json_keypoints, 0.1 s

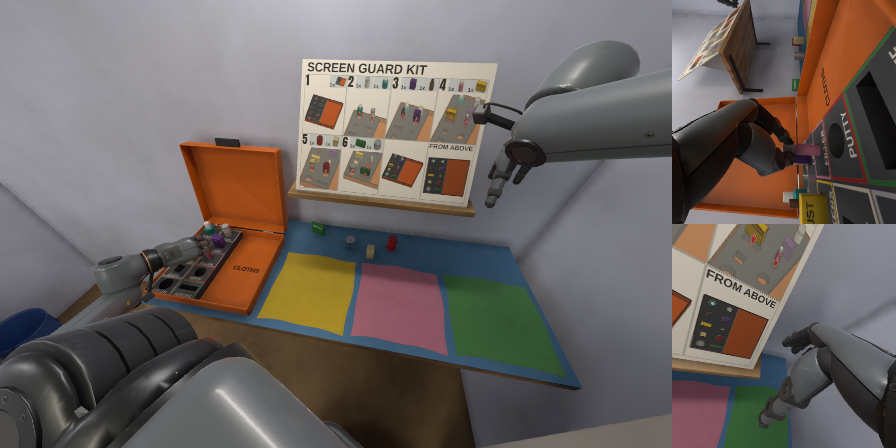R 629 4 377, 0 0 -100, 100 0 0, 96, tips 17 -13 122, 29 106 123, 6 107 125, -18 107 121. L 278 679 82, 69 43 -58, -68 66 -32, 0, tips 16 -33 123, 24 -54 125, 6 -44 65, -13 -42 58. Base. Head 35 42. Camera 119 48 629, 61 43 -67, 57 -82 0
{"right": {"points": [628.7, 4.5, 497.0, 570.8, 4.5, 377.0, 686.8, 4.5, 377.0], "thumb": [16.9, -12.7, 121.9], "index": [29.1, 106.0, 123.5], "middle": [5.6, 107.0, 124.6], "ring": [-18.0, 106.8, 121.1]}, "left": {"points": [195.6, 626.6, 152.0, 271.1, 685.1, 78.7, 284.8, 671.9, 85.0], "thumb": [16.3, -32.9, 123.4], "index": [24.1, -54.3, 124.8], "middle": [5.6, -44.2, 64.9], "ring": [-13.4, -41.9, 58.3]}, "base": [0.0, 0.0, 0.000], "head": [0.610, 0.733]}

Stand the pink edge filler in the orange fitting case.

{"right": {"points": [628.8, 4.3, 497.0, 570.9, 4.3, 376.9, 686.9, 4.3, 377.0]}, "left": {"points": [195.8, 626.6, 143.7, 271.2, 685.2, 70.3, 284.9, 672.0, 76.6], "thumb": [18.4, -40.1, 121.5], "index": [23.2, -47.6, 122.6], "middle": [5.6, -44.2, 64.8], "ring": [-13.2, -41.2, 58.9]}}
